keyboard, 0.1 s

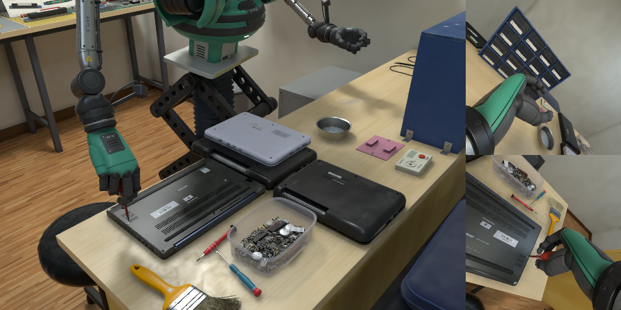R -230 487 672, -18 98 7, 64 17 -75, 10, tips 16 32 124, 24 58 125, 6 56 125, -10 43 56, -22 42 51. L 365 377 1313, -19 2 -98, -98 3 20, 42, tips 15 -18 124, 23 -75 126, 6 -75 125, -10 -40 66, -21 -39 60. Base. Camera 584, -1 51 86, 100 2 0

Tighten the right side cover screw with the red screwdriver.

R> d1 q12 x9
